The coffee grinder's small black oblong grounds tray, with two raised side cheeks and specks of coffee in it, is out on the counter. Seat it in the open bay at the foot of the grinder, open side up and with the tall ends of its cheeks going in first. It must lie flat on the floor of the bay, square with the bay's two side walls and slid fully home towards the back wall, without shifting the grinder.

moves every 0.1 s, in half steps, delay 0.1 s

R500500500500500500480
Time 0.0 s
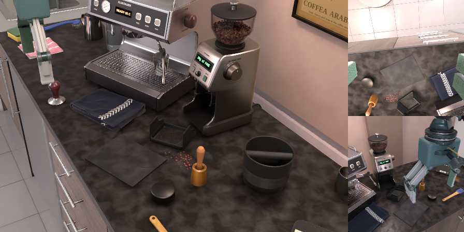C534 R421623476500600500460500592164e349507338

R510508504500508500500
R524520512500522500500
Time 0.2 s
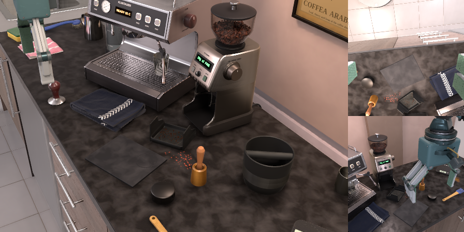C534 R421623476500600500461500592164e349507338

R536528520500532500500
R542530522500536500500
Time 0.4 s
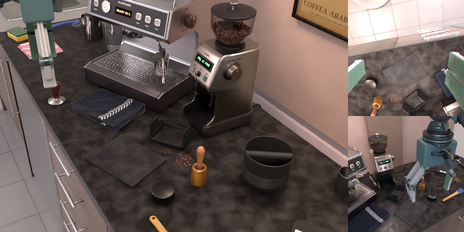C534 R425626478500600500471500596144e350507340

R542532520500536500500
R542532522500536500500
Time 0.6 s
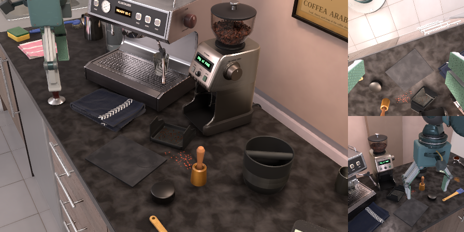C534 R429629480499600500485500599144e353507345

R542532522500536498500
R544534522500536498500
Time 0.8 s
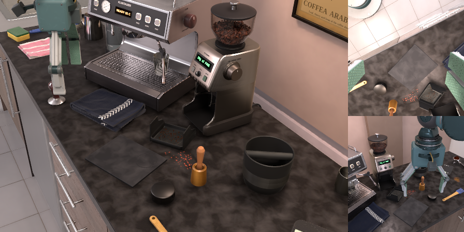C534 R434633483499600500499500600144e356508351

R542532522500536498500
R542532522500536498500
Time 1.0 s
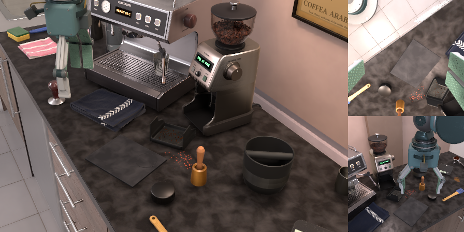C534 R440638486499600499517501599144e361508358

R542532520502536498500
R542532520502536498500
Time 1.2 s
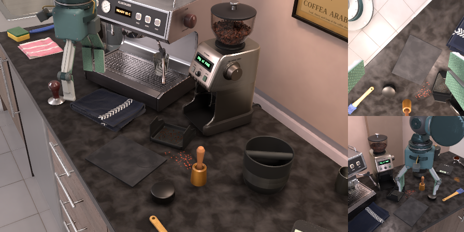C534 R444640488499600499528501596144e362509360

R542532522500536498500
R544532524500536498500
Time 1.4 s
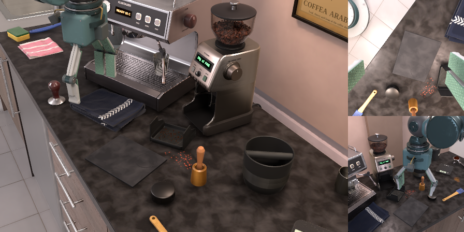C534 R449645491499600500544501590144e368510367

R542532520500536498500
R540532520500536498500
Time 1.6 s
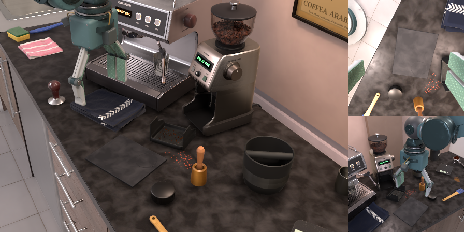C534 R453648492499600500554501584144e369511370

R542532522502536498500
R544532522502536498500
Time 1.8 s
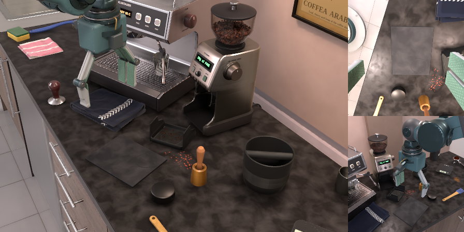C534 R458651495500600499565501576144e373513374

R542532520500536498500
R542534522500536500500
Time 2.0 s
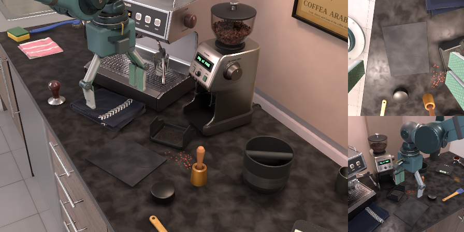C534 R463655497500600500575500566144e377514378

R542532522502536500500
R542532522500536498500
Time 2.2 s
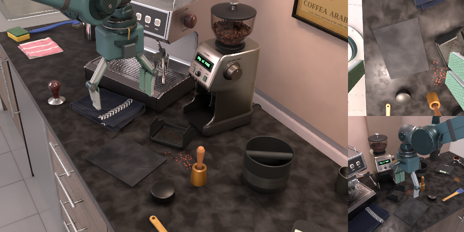C534 R467659500499600500584501554144e381516383

R542532520500536498500
R544534522502536498500
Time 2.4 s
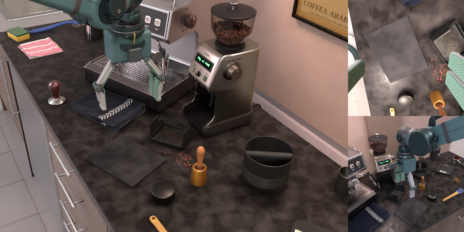C534 R472662502499600499591501542144e385518387

R542532520502536498500
R542532522500536498500
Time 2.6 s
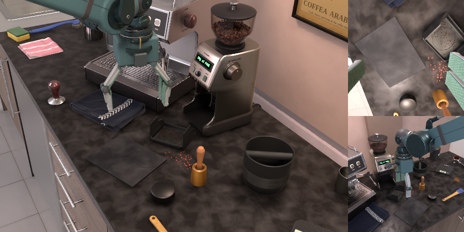C534 R477666504499600500596501528144e388521391

R542532522500536498500
R542532522500536498500
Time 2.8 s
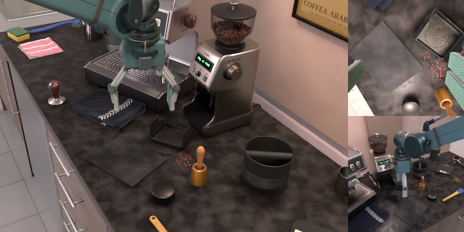C534 R482670507499600500599501514144e392523394

R542532520500536498500
R542534522502536498500
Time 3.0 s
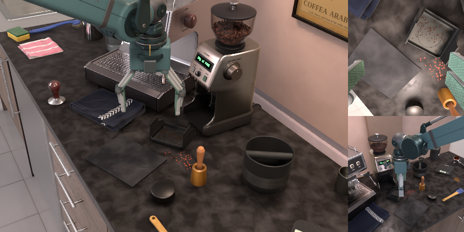C534 R486673509500600499600500500144e396526398

R542534522502536500500
R542532520500536500500
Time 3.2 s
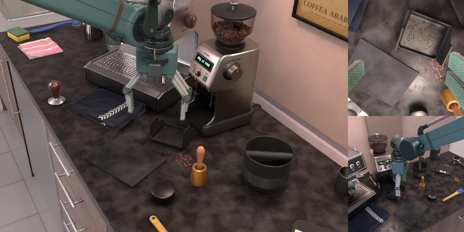C534 R492678512499600500598501482144e402531404

R542530520500534498500
R536528520502532498500
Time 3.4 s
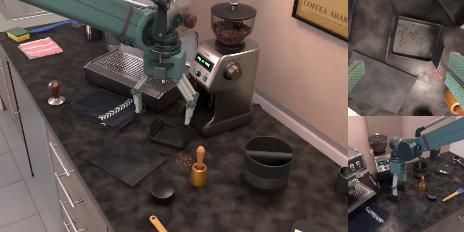C534 R497682515499600499595501469144e406534407

R526520514502522498500
R512508506
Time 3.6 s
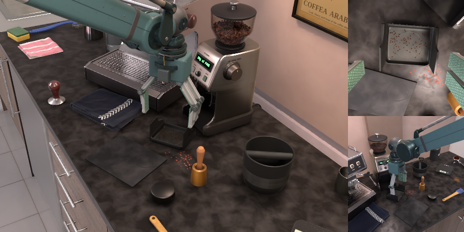C534 R499684516499600500592501461144e407536408

R502500500500502498500
hold
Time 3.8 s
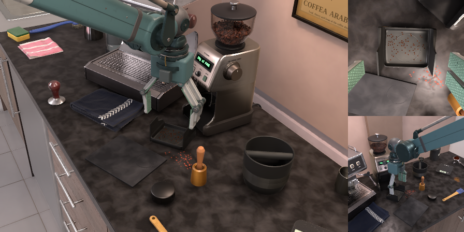C534 R500684516500600500591500459144e408537409

hold
R500510500
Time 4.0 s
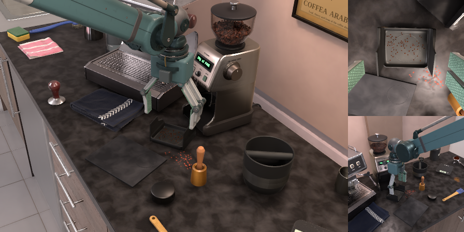C534 R500684516500600500591500459144e408537409

R500532502
R500546504500502500500
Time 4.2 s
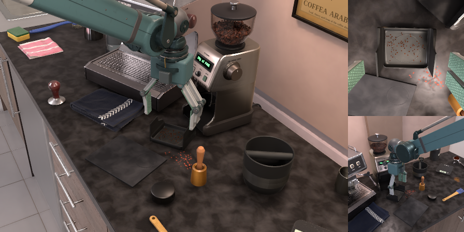C534 R500686517500600500591500459144e409537409

R500550504
R502544502
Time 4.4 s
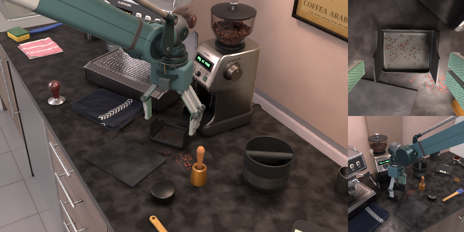C534 R500693517500600500591500458144e411540412

R502536502500500500467
R500520500
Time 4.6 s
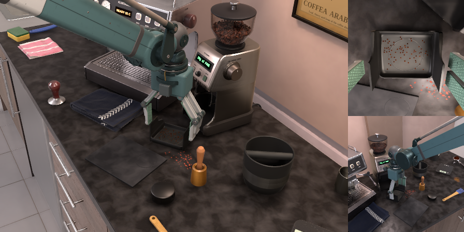C534 R500697517500600500591500458144e412541413

R498508500
R500504500
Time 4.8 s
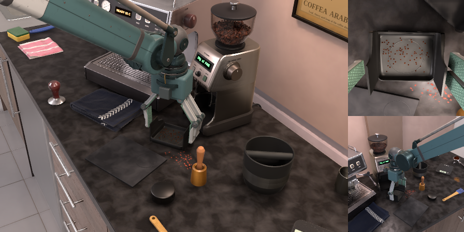C534 R500699517500600500591500458143e412542414

hold
R500500500
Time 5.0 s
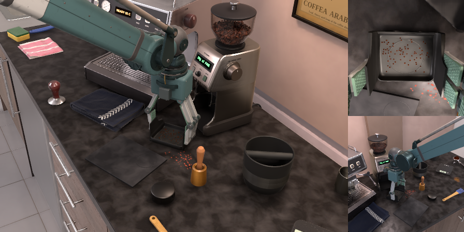C534 R500699517500600500591500458116e413542414

hold
hold
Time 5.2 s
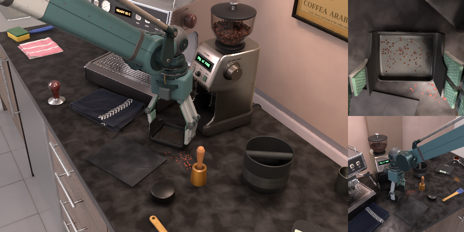C534 R500699517500600500591500458115e413542414

hold
R496488512500490500500
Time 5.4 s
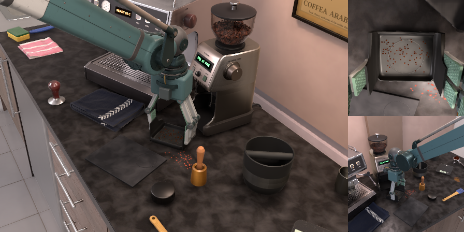C534 R500699517500600500591500458115e413542414

R490476522500478500500
R488472528500474500500
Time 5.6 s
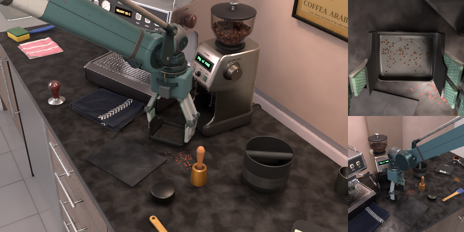C534 R500697519500600500593500463115e412542414

R488474526500472500500
R492486516500460500500
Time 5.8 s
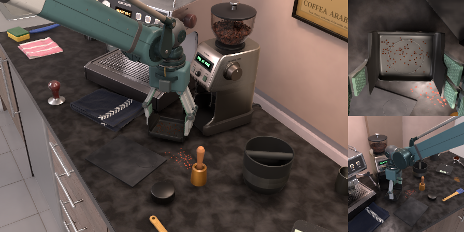C534 R498694522500600499596500473115e411542415

R498496504502446500500
R502500500502436500500
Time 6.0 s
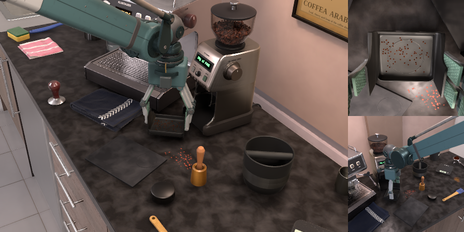C534 R498693523500600499600500491115e410542416

R500498498502428500500
R500498500500424500500
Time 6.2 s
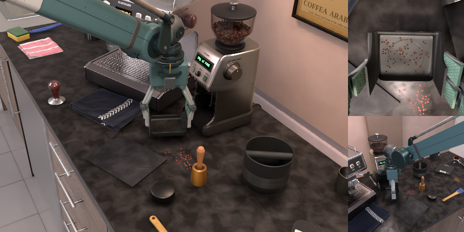C534 R498693523500600500599500517115e410542415

R500500500500420500500
R500500500498416500500
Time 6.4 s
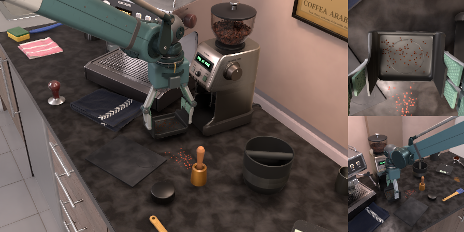C534 R498693523500600500589500546115e410541415

R500500498500414500500
R500500500500416500500
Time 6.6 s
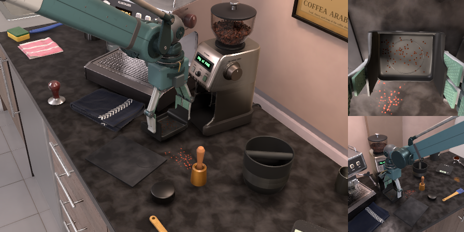C534 R498693523500600500569500573115e410541415

R500498500500418500500
R500498500500420500500
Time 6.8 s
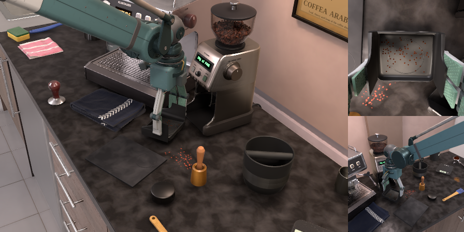C534 R498693523500600500542500591115e410541415

R500500500500426500500
R500500500500432500500
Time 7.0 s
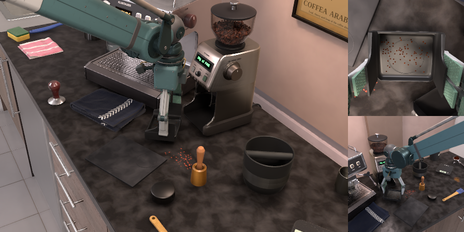C534 R498693523500600500512500599115e410541415

R502500502500440500500
R512506510500452500500
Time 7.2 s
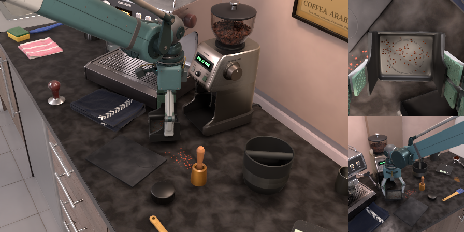C534 R498693523500600500487500599115e410541415

R520512520500462500500
R524514524500466500500
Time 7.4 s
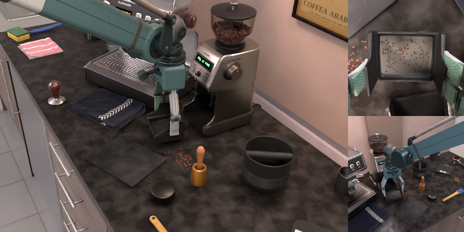C534 R499694525500600500470500595115e411542416

R522512522500470500500
R514512514500482498500
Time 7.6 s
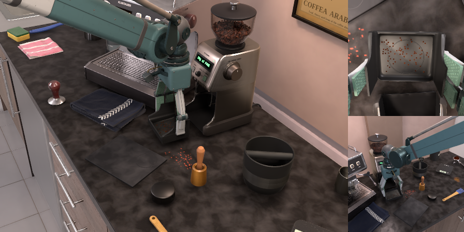C534 R502695527499600500458500591115e413545418

R506514504
R500512500
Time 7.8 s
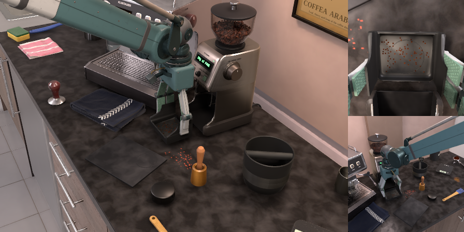C534 R503697529500600499453500588115e415548420

R500512500
hold
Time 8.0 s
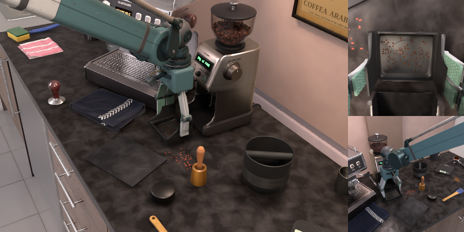C534 R503698529500600500453500588115e415548421

R500502500
hold
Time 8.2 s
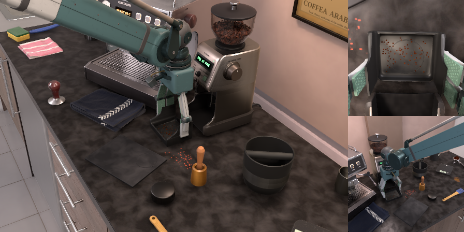C534 R503699529500600500453500588115e415548421

hold
R500500500500498500523
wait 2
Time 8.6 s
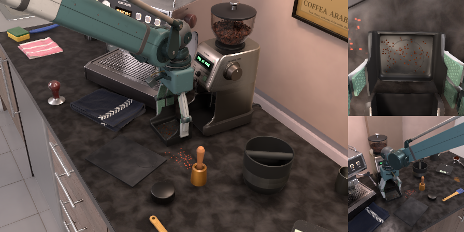C534 R503699529500600500453500588115e415548421

hold
hold
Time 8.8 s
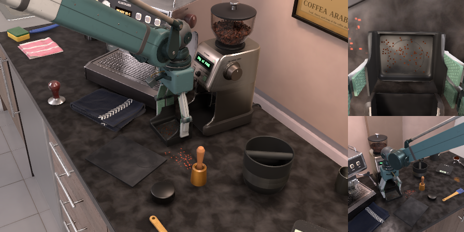C534 R503699529500600500452500588119e415548421

hold
R496502498
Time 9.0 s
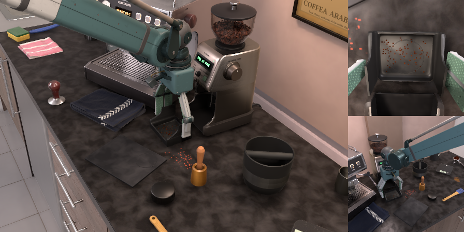C534 R503699529500600500452500588139e415548421

R482506490506500490500
R464508480510502480500
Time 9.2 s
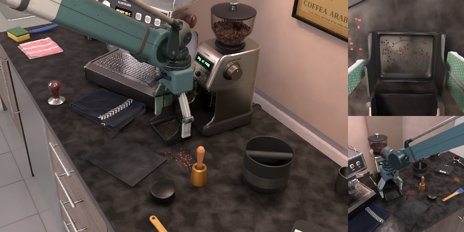C534 R503699529500600500452500588139e415548421

R448508471514502474500
R446512473514500472500
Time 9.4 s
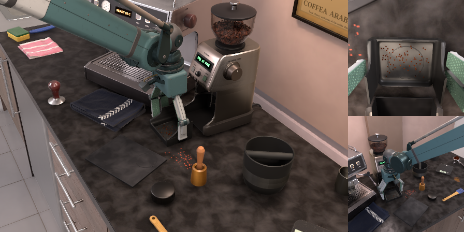C534 R499700526507600504453500588139e410543418

R454510476510500480500
R468510484504500490500
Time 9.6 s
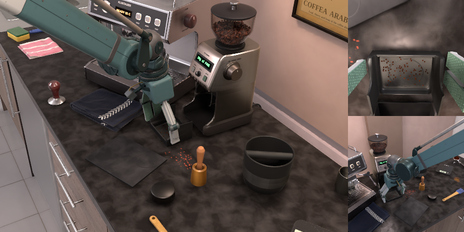C534 R492702523520597511453500588139e401535412

R484508492500500496500
hold
